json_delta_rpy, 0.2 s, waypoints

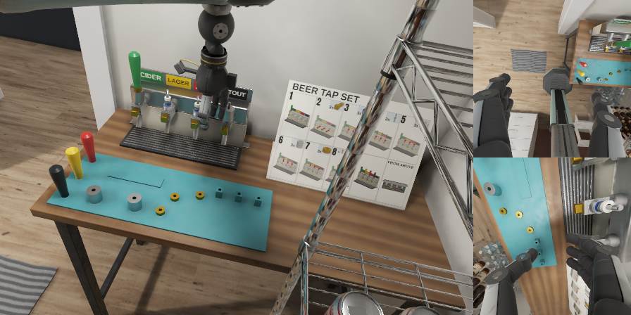R 552 -421 205, -1 -1 -100, 100 -7 -1, 46, tips 0 -33 145, 23 31 147, 0 31 147, -23 31 146. L 536 143 544, 0 0 -100, 0 -100 0, 126, tips 0 76 145, 23 -74 147, 0 -74 147, -23 -74 147. Base. Camera -111 -552 671, 75 5 -66, 17 -98 12

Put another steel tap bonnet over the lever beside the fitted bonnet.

{"right": {"position": {"x": -36.9, "y": 30.3, "z": -27.0}, "rotation": {"roll": 0.5, "pitch": 0.3, "yaw": 19.9}, "thumb": {"thumb_x": 0.0, "thumb_y": -0.3, "thumb_z": 0.0}, "index": {"index_x": 0.0, "index_y": 0.2, "index_z": 0.0}, "middle": {"middle_x": 0.0, "middle_y": 0.2, "middle_z": 0.0}, "ring": {"ring_x": 0.0, "ring_y": 0.2, "ring_z": 0.0}}, "left": {"position": {"x": 0.7, "y": 0.7, "z": -0.4}, "rotation": {"roll": -0.1, "pitch": 0.1, "yaw": 0.0}}, "base": {"forward": 0.1, "left": 0.0, "turn_left": 0.0}}
